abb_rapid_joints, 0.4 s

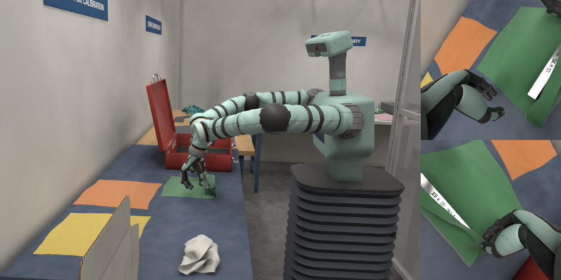R joints 98 16 -96 47 -100 84 -166, 559 7 37, -55 -9 -83, 82 14 -56, 4, tips 13 32 104, 18 48 105, 4 49 105. L joints 91 57 -92 84 107 -70 59, 568 217 56, -36 5 -93, -92 12 36, 24, tips 13 -21 104, 17 -57 105, 3 -58 105. Torso joints 249. Base. Camera 457 1514 528, 5 -97 -23, -100 -6 4
T_ROB_R: MoveAbsJ [97.9,16.0,-96.3,46.6,-99.6,83.9,-165.6], vmax, fine, tool0;
T_ROB_R: g_MoveTo 3.9;
T_ROB_R: Set_thumb [12.9,31.8,103.6];
T_ROB_R: Set_index [17.8,48.2,104.8];
T_ROB_R: Set_middle [3.9,48.5,104.8];
T_ROB_L: MoveAbsJ [90.5,57.4,-91.7,84.0,106.7,-69.9,59.5], vmax, fine, tool0;
T_ROB_L: g_MoveTo 23.5;
T_ROB_L: Set_thumb [12.6,-21.4,104.1];
T_ROB_L: Set_index [17.3,-57.3,105.5];
T_ROB_L: Set_middle [3.4,-57.6,105.2];
Set_torso [248.9];
Set_base [0.0,0.0,0.0];

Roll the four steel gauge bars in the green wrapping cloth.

T_ROB_R: MoveAbsJ [97.8,19.7,-96.0,51.6,-100.9,80.8,-162.5], vmax, fine, tool0;
T_ROB_R: g_MoveTo 19.9;
T_ROB_R: Set_thumb [12.4,23.2,104.3];
T_ROB_R: Set_index [17.8,55.0,105.5];
T_ROB_R: Set_middle [3.8,54.9,105.1];
T_ROB_L: MoveAbsJ [89.5,56.3,-91.5,82.2,95.9,-60.6,60.1], vmax, fine, tool0;
T_ROB_L: g_MoveTo 22.9;
T_ROB_L: Set_thumb [12.7,-21.1,104.1];
T_ROB_L: Set_index [17.3,-56.3,105.5];
T_ROB_L: Set_middle [3.4,-57.0,105.2];
Set_torso [250.1];
Set_base [-0.2,-0.1,0.0];
